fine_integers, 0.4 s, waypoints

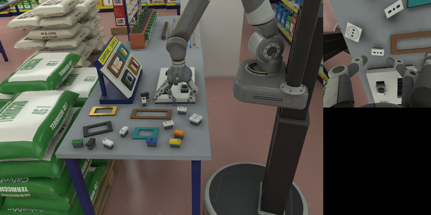R 400 122 86, -4 -2 -100, 100 7 -4, 54, tips 0 -39 176, 30 125 157, 0 37 178, -30 124 157. Base. Camera 57 1186 773, 33 -77 -55, -94 -35 -7
40030,12156,8646,-21316,-22810,636,5363,0,-3949,17570,3034,12469,15681,0,3744,17789,-3034,12430,15720,0,0,0

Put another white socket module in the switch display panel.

40027,12632,7535,-21278,-22775,380,5451,0,-4022,17574,3034,12476,15672,0,3756,17781,-3034,12439,15711,-3,0,3
